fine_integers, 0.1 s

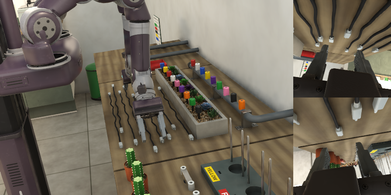R 337 -266 54, -2 -70 -71, 100 -2 -1, 54. L 344 232 57, -1 71 -70, -100 -2 -1, 54. Base. Camera 196 -1249 589, 13 92 -37, 98 -18 -12
33689,-26626,5352,17827,17537,-7427,5400,34365,23179,5717,-17808,17326,7350,5400,0,0,0

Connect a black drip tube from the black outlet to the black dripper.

33636,-26459,4570,17588,17763,-7367,5400,34265,23029,4844,-17548,17597,7328,5400,-22,-6,0
